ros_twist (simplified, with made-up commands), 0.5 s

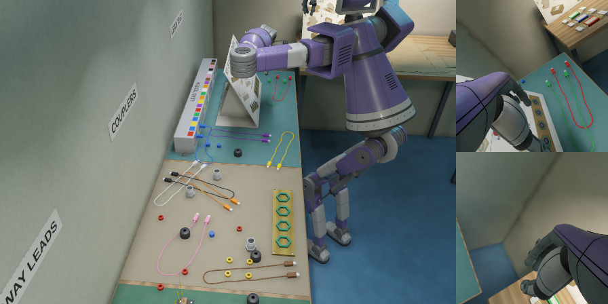R 513 -240 333, 0 0 -100, 98 -17 0, 22, tips 15 28 124, 24 65 126, 6 66 125, -10 40 66. L 405 151 182, 0 0 -100, -77 63 0, 47, tips 16 -3 126, 15 -87 122, 6 -43 74, -10 -40 65. Base. Camera -791 1338 966, 62 -50 -60, -63 -78 -1

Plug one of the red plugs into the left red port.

right_twist: {linear: {x: 0.000, y: 0.000, z: 0.000}, angular: {x: 0.00, y: 0.00, z: 0.00}}
right_gripper: {position: 0.022}
right_thumb: {thumb_x: 0.000, thumb_y: 0.000, thumb_z: 0.000}
right_index: {index_x: 0.000, index_y: 0.000, index_z: 0.000}
right_middle: {middle_x: 0.000, middle_y: 0.000, middle_z: 0.000}
right_ring: {ring_x: 0.000, ring_y: 0.000, ring_z: 0.000}
left_twist: {linear: {x: -0.080, y: 0.000, z: -0.219}, angular: {x: 0.01, y: 0.00, z: -0.31}}
left_gripper: {position: 0.025}
left_thumb: {thumb_x: 0.001, thumb_y: -0.026, thumb_z: -0.035}
left_index: {index_x: 0.004, index_y: 0.037, index_z: -0.016}
left_middle: {middle_x: 0.000, middle_y: 0.000, middle_z: 0.000}
left_ring: {ring_x: 0.000, ring_y: 0.000, ring_z: 0.000}
cmd_vel: {linear: {x: 0.000, y: 0.000}, angular: {z: 0.000}}
